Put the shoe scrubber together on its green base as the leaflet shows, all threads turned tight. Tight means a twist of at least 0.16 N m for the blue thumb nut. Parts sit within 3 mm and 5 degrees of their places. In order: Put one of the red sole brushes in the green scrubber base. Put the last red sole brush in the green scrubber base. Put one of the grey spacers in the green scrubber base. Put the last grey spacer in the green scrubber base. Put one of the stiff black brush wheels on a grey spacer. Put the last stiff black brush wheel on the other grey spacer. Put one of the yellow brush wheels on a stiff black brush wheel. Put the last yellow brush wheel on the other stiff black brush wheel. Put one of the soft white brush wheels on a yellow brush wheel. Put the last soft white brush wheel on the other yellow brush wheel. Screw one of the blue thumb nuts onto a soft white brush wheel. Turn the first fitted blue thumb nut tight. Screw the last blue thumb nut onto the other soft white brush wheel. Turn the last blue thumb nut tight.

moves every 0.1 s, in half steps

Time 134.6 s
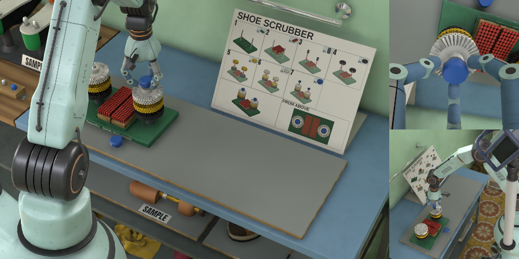C543 R458773597500600500424500565041t500472647i525514647m476514646e442655530

R500500500500386500500
R500500500500386500500
R500500500500386498500
R500500500502386498500
R500500500502388500500
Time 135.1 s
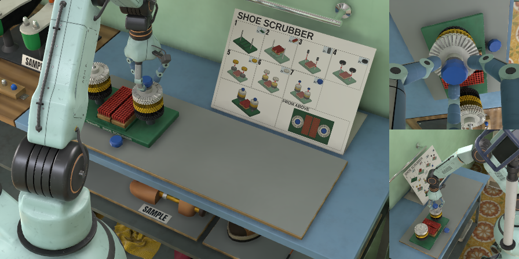C543 R458773597500600500407500463041t500472647i525514647m475514646e442655530

R500500500500388500500
R500500500500394498500
R500500500500434498500
hold
hold
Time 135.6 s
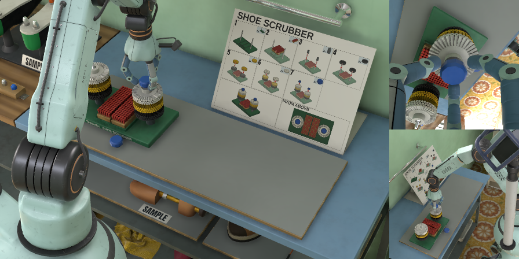C543 R458773597500600500446500416041t500472647i525514647m475514646e442655530

R500500500500500500500
hold
Rt500505500i496498500m504498500
hold
R500500500500502500500t500505500i496498500m504498500
R500500500500506500500t500501500i495498500m499500500
R500500500500512500500i495498500m499500500
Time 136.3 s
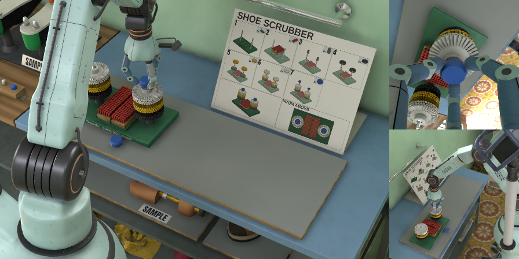C543 R458773597500600500443500418034t500475647i521512647m477513647e442655530

R500502500500530500500t500504499i497498499m504498499
R500502500500552502500t500509497i492496496m511493496
R500500500500580502500t500511495i489494494m514491494
R500500500500604500500
R500500500500616500500t500510496i489494495m512490494
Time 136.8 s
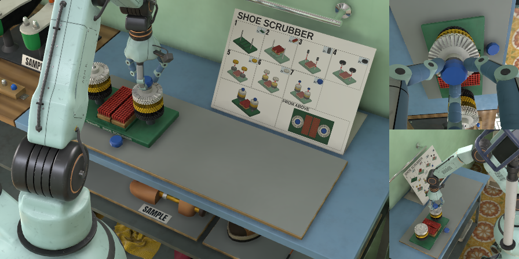C543 R458773597500600500403500474031t500477646i520511646m479514646e442655530

R500498500500618502500t500511496i487493494m514489493
R500498500500618502500t500513495i485492493m515488492
R500500500498616500500i484492492m516487492
R502500500498618500500
R502498500500618502500
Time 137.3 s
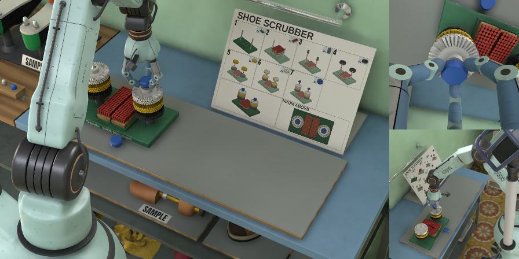C543 R458773597500600500427500568031t500478646i520512646m479514646e442655530

R502498500500616502500
R502500500500618500500
R502500500500620500500
R502498500500618502500m514486492
R504500500500616502500
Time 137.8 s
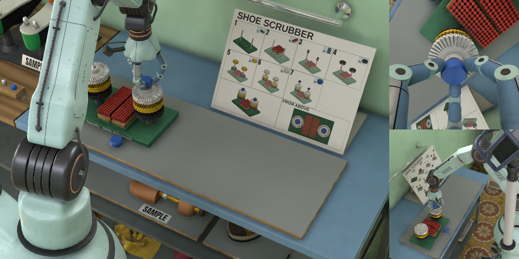C543 R458773597500600500539500592031t500477646i520511646m480513646e442655530

R504500498500616502500
R502498498500618502500
R502500498500618502500
R502500498500618500500
R502500498498620500500
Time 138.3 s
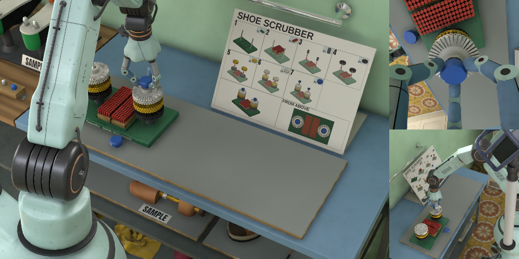C543 R458773597500600500600500505031t500477647i520511646m480513646e442655530

R502500498500620502500
R502500498500618502500
R500498498500618502500
R500498498500618500500
R500500498500618500500
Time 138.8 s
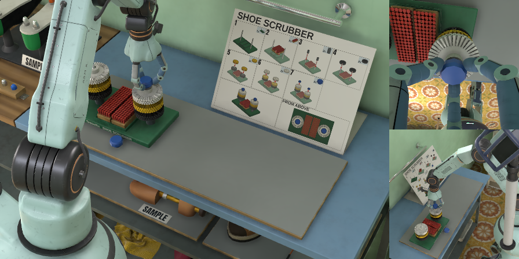C543 R458773597500600500548500412030t500477647i519511646m479512646e442655530

R500500498500608500500
R500498498500568500500
R500498500500524500500
hold
hold
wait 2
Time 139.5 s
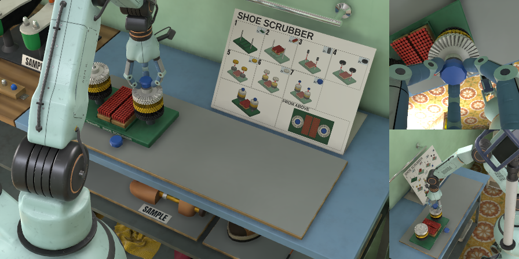C543 R458773597500600500509500400030t500477647i519511646m479512646e442655530

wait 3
R500498498500498500500t500507498i493496497m507493497
Rt500499500i499500500m501500500
R498498500500494500500t500498500i502501500m498501500
R498498500500482500500t500496500i504502500m497502500
R500498500500444500500
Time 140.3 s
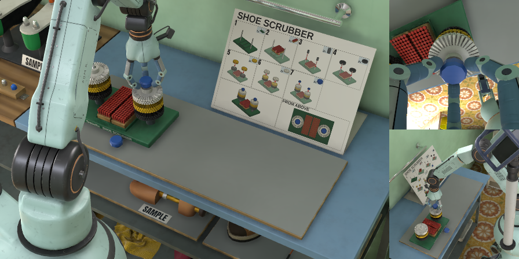C543 R458773597500600500516500401036t500474647i522513647m477513647e442655530

R500500500500408498500m499501500
R500500500500392498500i501501500
R500500500500388500500i501501500
R500500500500388500500t500500499i501501500
R500500500500388498500
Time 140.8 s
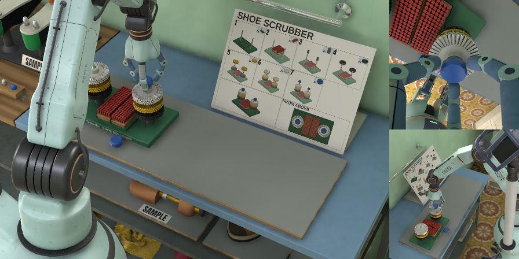C543 R458773597500600500591500458040t500472647i524514646m476514647e442655530

R500500500500388498500i501500500
R500500500500388500500
R500500500500388500500
R500500500500390500500
R500500500500390500500m499500500
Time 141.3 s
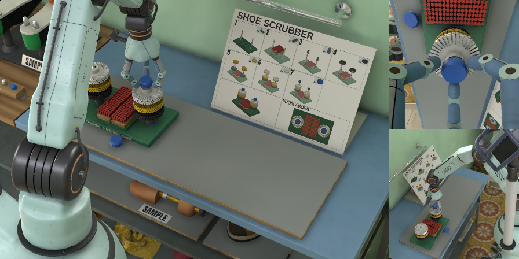C543 R458773597500600500580500560040t500472646i525514646m476514647e442655530

R500500500500388500500
R500500500500388498500
R500500500500388498500
R500500500500388500500
R500500500500390500500
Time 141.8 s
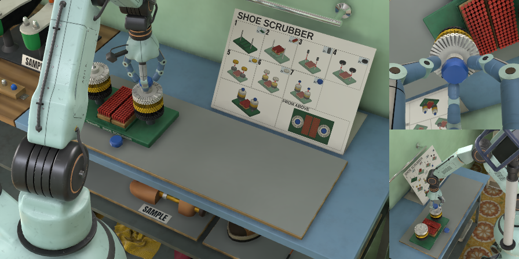C543 R458773597500600500486500599041t500472646i525514646m475514647e442655530

R500500500500390500500
R500500500502388498500
R500500500502388498500
R500500500500388498500
R500500500500388500500
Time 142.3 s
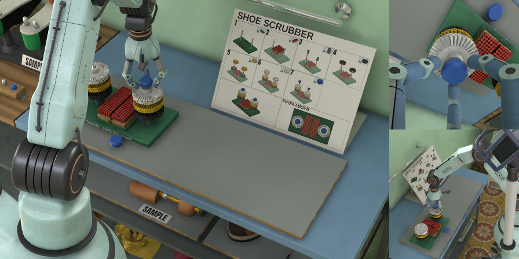C543 R458773597500600500407500536041t500472646i525514646m475514647e442655530

R500500500500388500500
R500500500500388498500
R500500500500388498500
R500500500500388498500
R500500500500396500500
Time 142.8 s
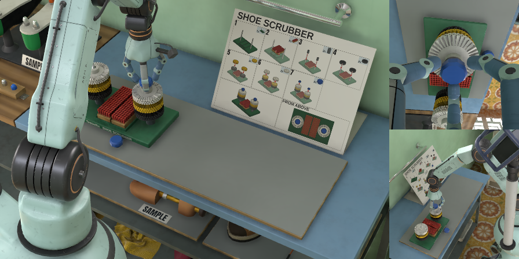C543 R458773597500600500424500435041t500472646i525514646m475514647e442655530

R500500500500436500500
R500500500500478500500
R500500500
hold
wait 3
R500502500
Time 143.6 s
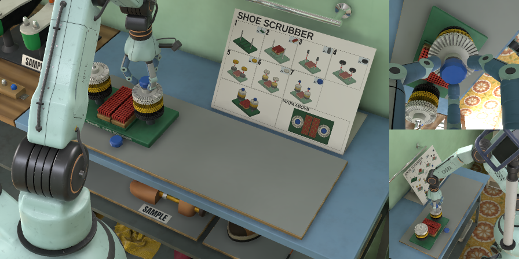C543 R458773597500600500445500416041t500472646i525514646m475514647e442655530

hold
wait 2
Rt500504500i496498500m505498500
R500500500500502500500
R500500500500506500500t500504500i496498500m505498500
R500500500500510500500i496498500m502499500
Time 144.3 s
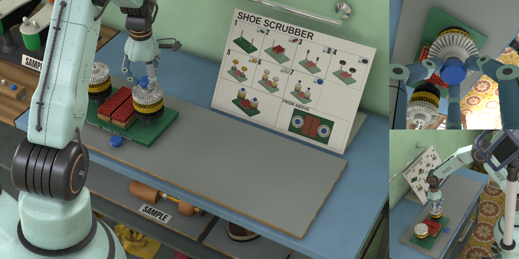C543 R458773597500600500444500417035t500475646i522513647m478513647e442655530

R500500500500528500500t500501500i499500500
R500500500500552500500t500505498i494497497m507495496
R500500500500582500500t500510496i488493494m513490493
R500500500500604500500t500514494i484491492m517488491
R502500500500614500500t500513495m516488492
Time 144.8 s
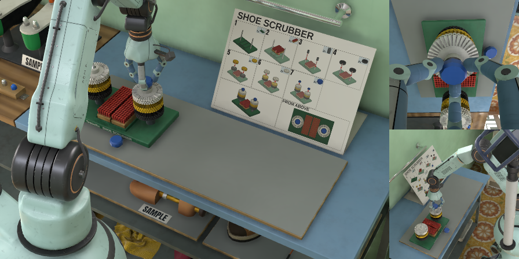C543 R458773597500600500407500464031t500476646i519511646m480513646e442655530

R502498500500618502500
R502498500500618502500m515487492
R502498500500616500500
R502498500500618500500
R502498500500616502500
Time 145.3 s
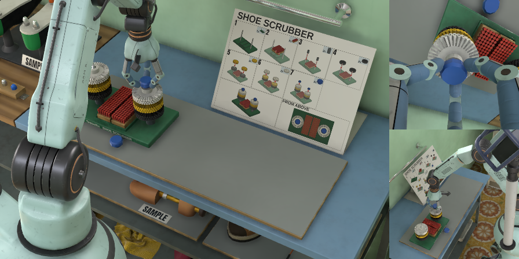C543 R458773597500600500427500568030t500477646i519512646m480514646e442655530

R502498500500618502500
R502498498498618502500
R502498498498616502500m514486492
R502500498500618500500
R502500498500618500500
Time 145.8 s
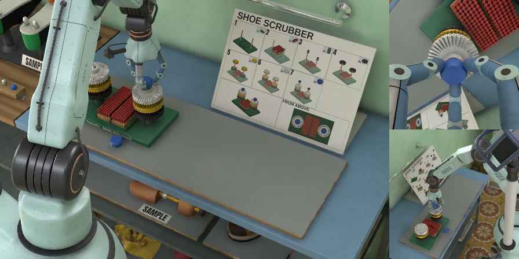C543 R458773597500600500530500595030t500477646i520511646m481513646e442655530

R502498498500616502500
R502498498500616502500
R502500496500618502500
R500500496500618502500
R500498498498616502500m513486493
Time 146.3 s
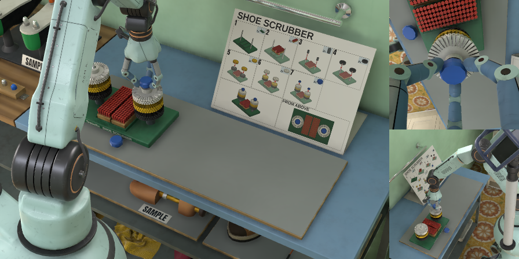C543 R458773597500600501599500516030t500476646i520511646m481513646e442655530

R500498498498618502500
R500500498500618500500
R500500498500616500500
R498498498500616502500
R498498500500618502500
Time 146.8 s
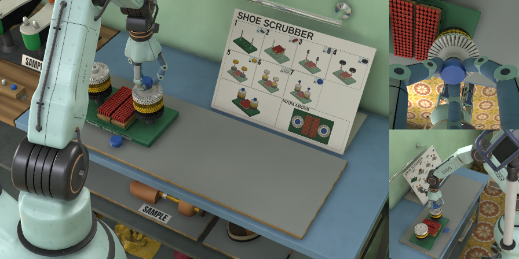C543 R458773597500600500558500418030t500476646i519511646m480512646e442655530

R500500500500610500500
R500500500500568500500t500513494i486492493m513486492
R500498500500524500500
R500498500500504500500t500511496i489494495m511487494
Rt500509497i492495497m509489495
